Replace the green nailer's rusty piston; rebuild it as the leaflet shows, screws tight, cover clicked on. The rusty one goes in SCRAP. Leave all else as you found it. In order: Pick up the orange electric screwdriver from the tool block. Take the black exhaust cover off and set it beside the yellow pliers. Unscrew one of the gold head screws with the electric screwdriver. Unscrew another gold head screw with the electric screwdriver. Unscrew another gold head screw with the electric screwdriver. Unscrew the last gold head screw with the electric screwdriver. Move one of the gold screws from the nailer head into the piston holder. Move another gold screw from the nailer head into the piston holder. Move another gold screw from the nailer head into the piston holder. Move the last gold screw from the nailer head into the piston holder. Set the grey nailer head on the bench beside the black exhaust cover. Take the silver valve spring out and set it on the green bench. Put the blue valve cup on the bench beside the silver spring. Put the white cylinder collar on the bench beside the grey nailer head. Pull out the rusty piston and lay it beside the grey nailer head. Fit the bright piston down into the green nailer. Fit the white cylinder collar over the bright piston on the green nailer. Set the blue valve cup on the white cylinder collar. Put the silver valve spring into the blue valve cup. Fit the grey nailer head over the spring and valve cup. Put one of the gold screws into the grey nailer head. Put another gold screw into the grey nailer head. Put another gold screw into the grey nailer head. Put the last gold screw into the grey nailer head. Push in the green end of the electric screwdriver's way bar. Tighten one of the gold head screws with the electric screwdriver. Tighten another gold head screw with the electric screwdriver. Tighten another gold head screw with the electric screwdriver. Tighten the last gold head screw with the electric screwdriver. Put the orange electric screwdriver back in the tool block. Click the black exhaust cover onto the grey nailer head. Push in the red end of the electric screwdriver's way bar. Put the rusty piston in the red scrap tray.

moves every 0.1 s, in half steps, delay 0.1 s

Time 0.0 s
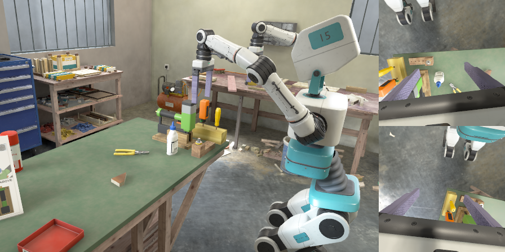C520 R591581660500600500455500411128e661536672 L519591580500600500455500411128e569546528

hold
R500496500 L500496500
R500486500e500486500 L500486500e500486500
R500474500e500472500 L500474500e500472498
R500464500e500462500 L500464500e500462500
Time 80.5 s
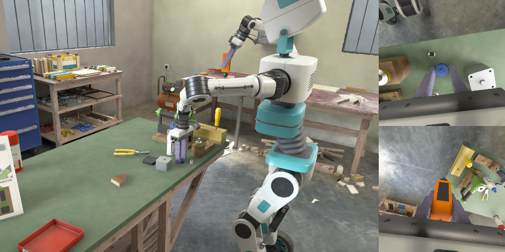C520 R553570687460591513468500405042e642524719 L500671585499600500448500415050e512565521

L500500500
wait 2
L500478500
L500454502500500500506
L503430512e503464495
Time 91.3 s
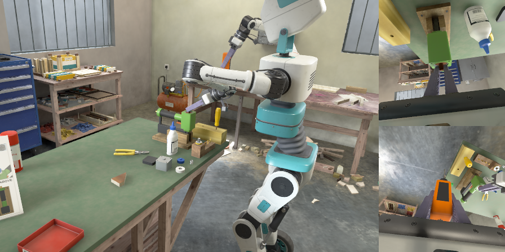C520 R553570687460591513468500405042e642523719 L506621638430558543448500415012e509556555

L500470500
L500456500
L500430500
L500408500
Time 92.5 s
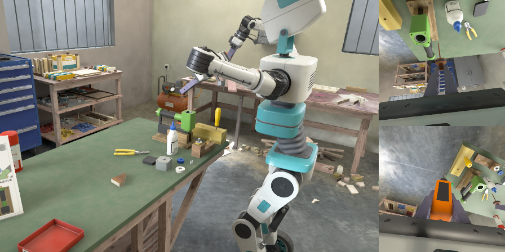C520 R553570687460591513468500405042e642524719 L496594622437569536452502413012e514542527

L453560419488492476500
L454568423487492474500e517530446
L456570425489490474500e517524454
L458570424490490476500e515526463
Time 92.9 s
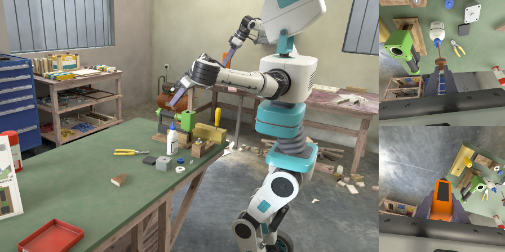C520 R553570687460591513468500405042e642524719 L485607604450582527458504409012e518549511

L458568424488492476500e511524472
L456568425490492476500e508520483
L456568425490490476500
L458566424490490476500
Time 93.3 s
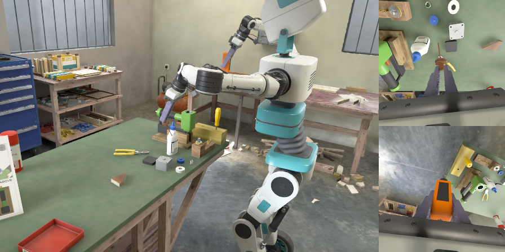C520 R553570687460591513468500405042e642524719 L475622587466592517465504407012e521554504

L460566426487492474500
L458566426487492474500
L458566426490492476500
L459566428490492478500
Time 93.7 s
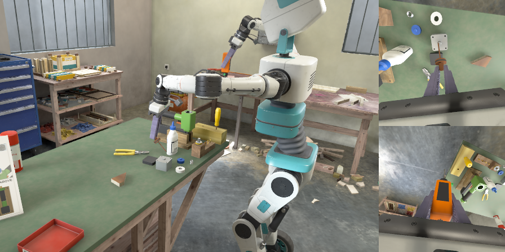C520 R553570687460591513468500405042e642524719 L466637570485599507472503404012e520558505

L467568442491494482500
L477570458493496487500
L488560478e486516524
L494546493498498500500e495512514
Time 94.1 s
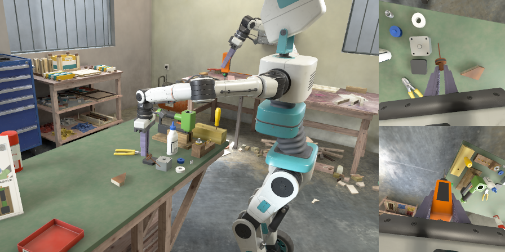C520 R553570687460591513468500405042e642524719 L459653557500600501476501403012e516564512

L494536501e493516514
L492534502e494514516
L490532502
L490534501
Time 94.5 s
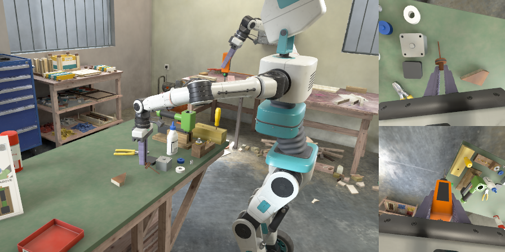C520 R553570687460591513468500405042e642524719 L458662557500600500477500403012e514567516

L490532502
L490528502500500502532
L494518501
hold
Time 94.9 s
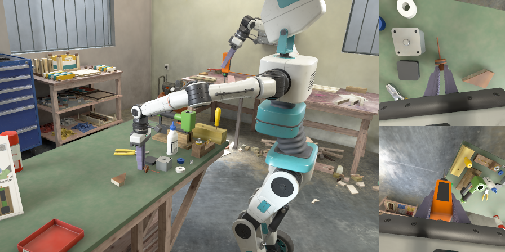C520 R554570687460591513468500405042e642524719 L455668557500600500477500403012e513571520

hold
hold
hold
hold
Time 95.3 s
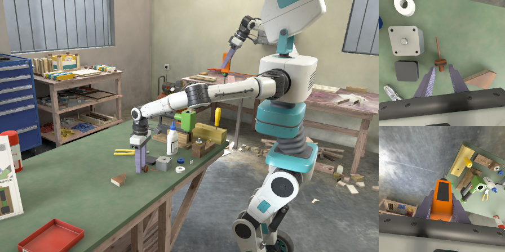C520 R553570687460591513468500405042e642524719 L455670557500600500477500403044e513571520

hold
hold
hold
hold
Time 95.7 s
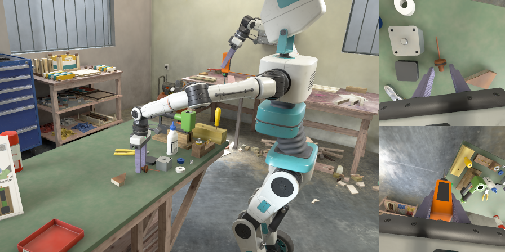C520 R553570687460591513468500405042e642524719 L455669557500600500477500403044e513571520

hold
hold
L500488500
L500474500
L500460500
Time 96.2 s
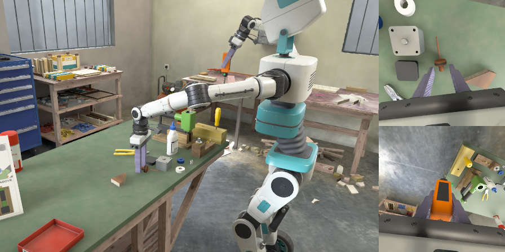C520 R553570687460591513468500405042e642524719 L455668557500600500477500403044e513570519

L505452503500502500492
L525446516500504500500
L548446533500506498500
L568458549500510498500
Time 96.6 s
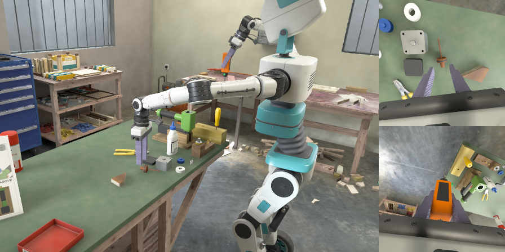C520 R553570687460591513468500405042e642524719 L459657560499600500475500403036e515564514

L581474558500512500500
L585482559500512500500
L586482561500512498500e498484507
L586480561501512498500e496482509
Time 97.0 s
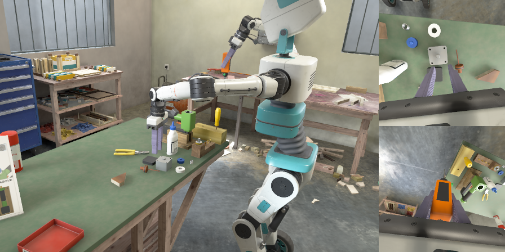C520 R553570687460591513468500405042e642524719 L477651573499600500467499406036e516561512

L586480561501510498500
L584482561500510498500
L586482561500512498500
L586482561502512500500
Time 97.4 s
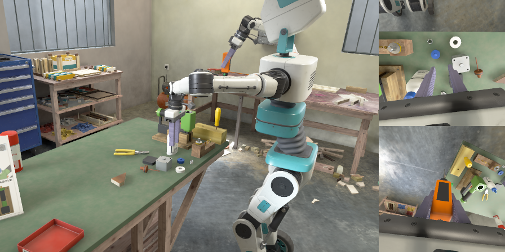C520 R553570687460591513468500405042e642523719 L493647585499600500460499408036e514559516

L586482561502512500500e487484545
L585480559500512498500
L580482556500512498500
L560496542501508498500
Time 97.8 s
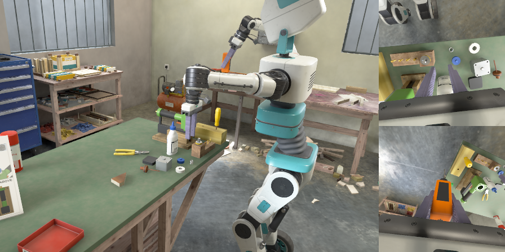C520 R553570687460591514468500405042e642524719 L512643598499600500452499412036e511556526

L537510526501504498500
L516510513
hold
L500500500
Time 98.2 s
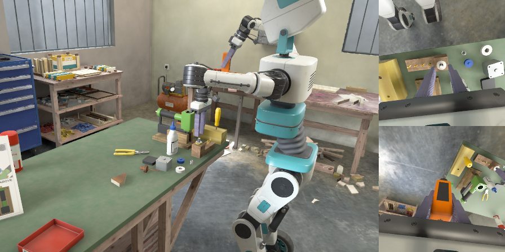C520 R553570687460591513468500405042e642524718 L521643605500600500448500414036e509556533

hold
L500502500
L500514500
L500528500
L500534500
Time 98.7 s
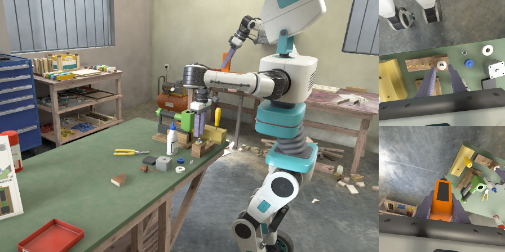C520 R553570687460591513468500405042e642524719 L521644605500600500448500414036e509557533

L500532500
L500518500
hold
hold
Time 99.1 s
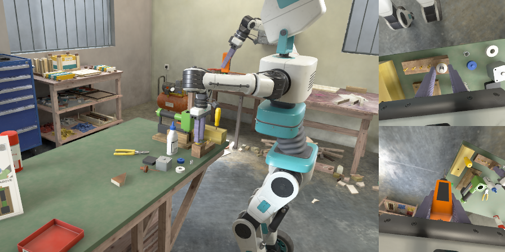C520 R553570687460591513468500405042e642524719 L521650605500600500448500414036e509560535

L500500500500502502464
hold
L500500500500500500500
hold
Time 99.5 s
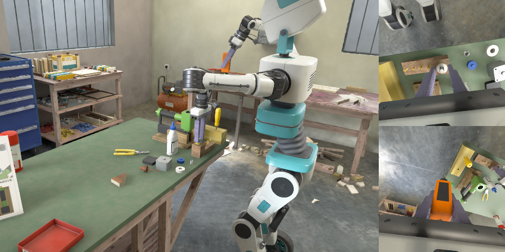C520 R553570687460591513468500405042e642524719 L521651605499600500448500415036e509560535

hold
hold
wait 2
L500470500
L500440500
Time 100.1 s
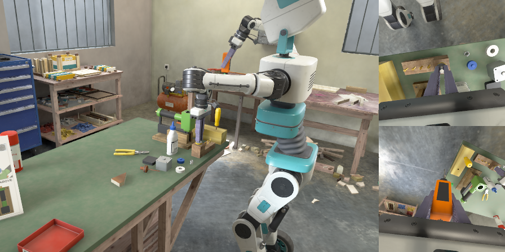C520 R553570687460591513468500405042e642524719 L521650605500600500448500415012e509559534

L500416500e506456492
L500404502e508450492
L493404514e506456509
L487408530e505460526
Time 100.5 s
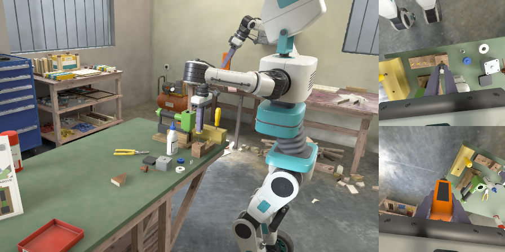C520 R553570687460591513468500405042e642524719 L521633605499600501448500415012e510551532

L481414548e504458540
L476420558
L473420563
L473422563
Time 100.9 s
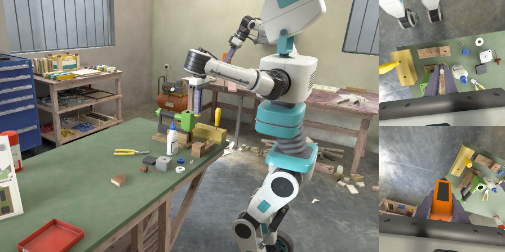C520 R553570687460591513468500405042e642524719 L517614615500600500448500415012e511543540

L473426565
L472438567
L471478565
L476524558
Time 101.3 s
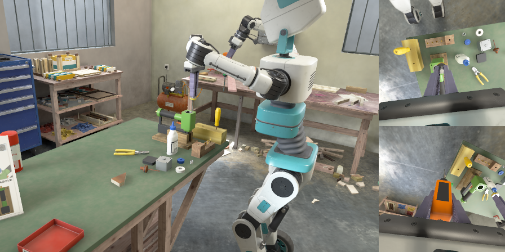C520 R553570687460591514468500405042e642524718 L511598629500600500448500415012e513537554

L484556533
L494568510
L500566500e493520496
L500554498e493520498
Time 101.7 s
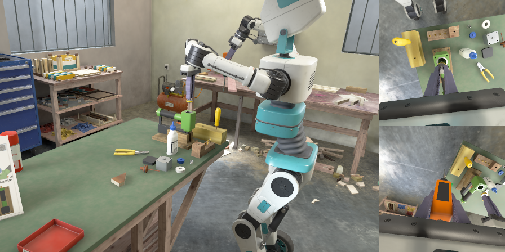C520 R553570687460591513468500405042e642524719 L507607637500600500448500415012e513542562

L500530498e496514499
L500510500
hold
hold
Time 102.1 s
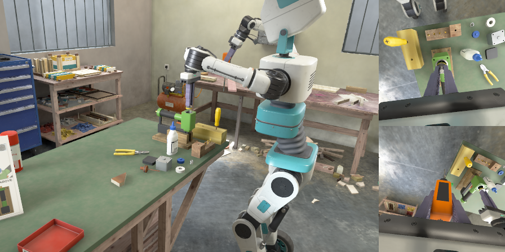C520 R553570687460591513468500405042e642524719 L507615637500600500448500415012e512544562

L500512498
L501526498
L502530500
L502528500
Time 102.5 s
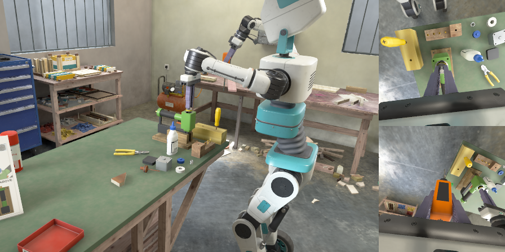C520 R553570687460591513468500405042e642524719 L507619637500600500448500415012e512546562

L500516500
hold
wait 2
L500508500500500500514
hold
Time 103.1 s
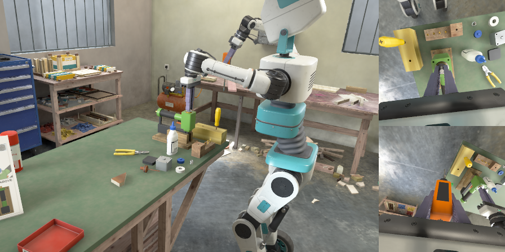C520 R553570687460591513468500405042e642524719 L507621637500600501448500415012e511547562

hold
hold
L500504500
L502498500500500500500
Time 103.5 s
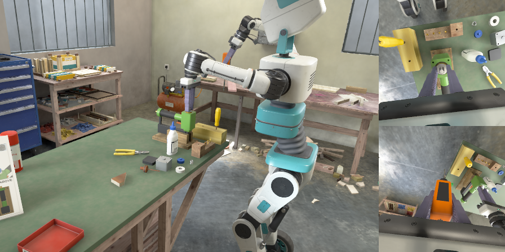C520 R553570687460591513468500405042e642524719 L507622637500600500448500415026e511548562

L500492500
L500482500
L500474500
L500472498
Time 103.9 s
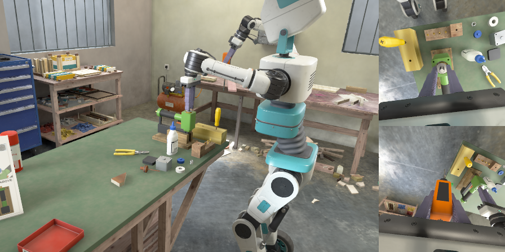C520 R553570687460591513468500405042e642524719 L507619637500600500448500415026e511547562

L500480500
L500492500
hold
hold
L502500500500500500474
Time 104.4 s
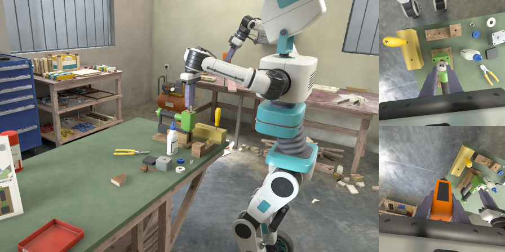C520 R553570687460591513468500405042e642524719 L507616637500600500448500415026e512545562

hold
hold
hold
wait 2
L500506498
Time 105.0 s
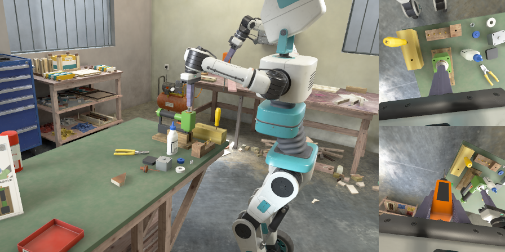C520 R553570687460591513468500405042e642524719 L507616637500600500448500415000e512545562

L500518498
L498526500
L498530500
L498542500
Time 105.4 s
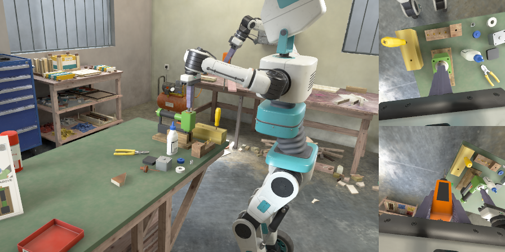C520 R554570687460591514468500405042e642524719 L507618637499600501448500415000e511546562

L498550500
L500554500498500499500
hold
hold
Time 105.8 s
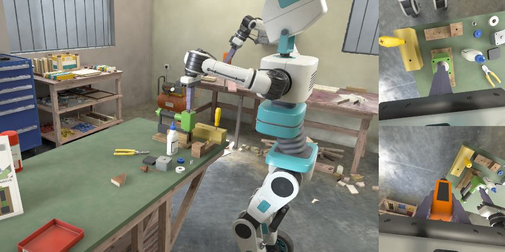C520 R554570687460590514468500405042e642524719 L507620637499600501448500415000e511548562

hold
L498512500
L499482494500500498540
L496460470500498500540e500474467
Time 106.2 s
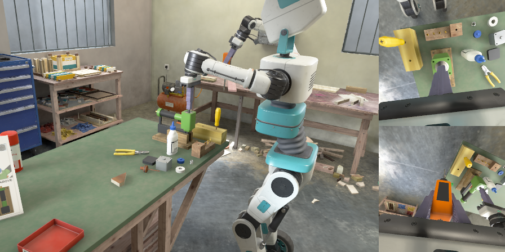C520 R553570687460591513468500405042e642524719 L507620637500600500448500415000e511548563

L495452439500496500540e497468441
L491478416500492500540
L488510406500492500540
L488536406500492498540
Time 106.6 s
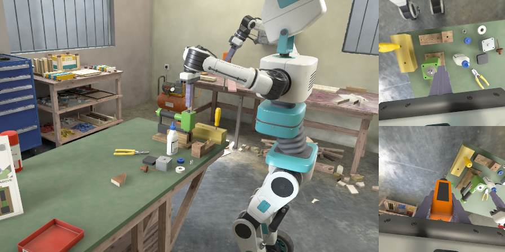C520 R553570687460591513468500405042e642524719 L506613623499600500452500412004e511543550

L492554411500492498540
L491564418500494500522
L492568420498494500500
L492568421498494500500e512526435
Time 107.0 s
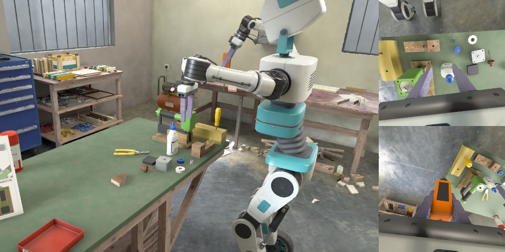C520 R553570687460591513468500405042e642524719 L504626604500600501456500410058e511549531

L492570421500494500500e518526432
L490570422500494500500
L492570420498494500500
L492568420498494500500
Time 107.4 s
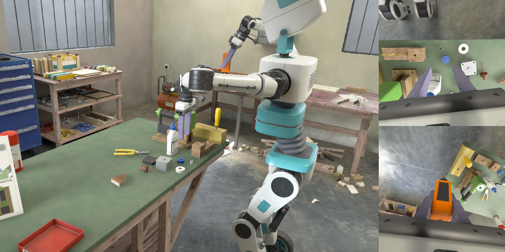C520 R553570687460591513468500405042e642524719 L502641586500600500461500408058e515556515

L492568421500494500500
L493570423500494500500
L491566426500494500500
L492556446500494500500
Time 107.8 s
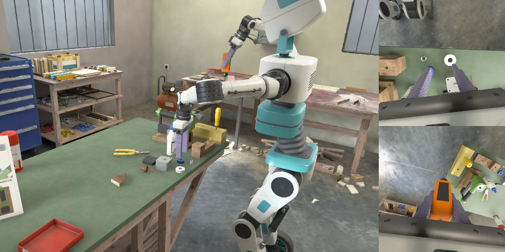C520 R553570687460591513468500405042e642524719 L500657569500600500465500406058e521562503

L496544468
L499524488
hold
L500500500
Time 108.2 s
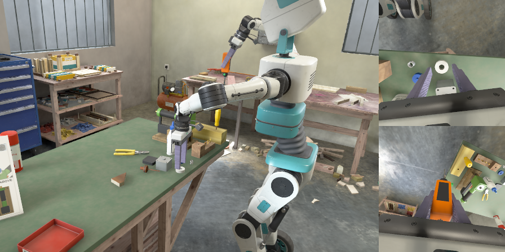C520 R553570687460591513468500405042e642524719 L500664562500600500467500406058e524566498

hold
hold
L500510500
L500520500
L502526500
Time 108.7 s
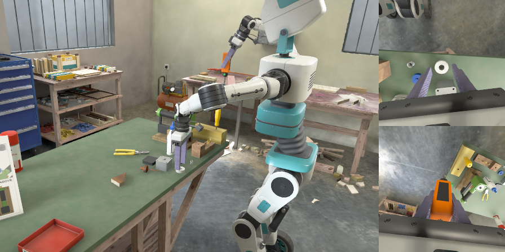C520 R553570687460591513468500405042e642524719 L500667562500600500467500406058e524566499

L502524500e492500510
L500514500
hold
hold
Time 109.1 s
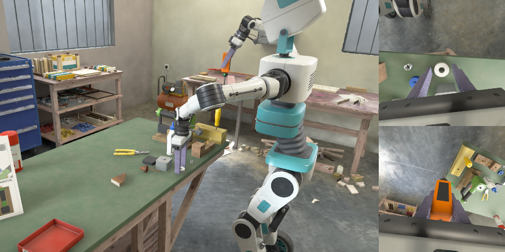C520 R553570687460591513468500405042e642524719 L500670562500600500467500406058e523566501

L500500500500500500471
hold
hold
hold
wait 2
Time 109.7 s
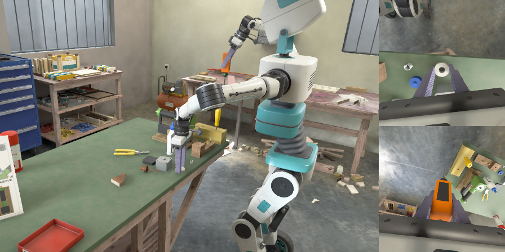C520 R553570687460591513468500405042e642524719 L500670562500600500467500406040e523566501

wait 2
L500486500
L501468504
L503444520500502500500
L504426538
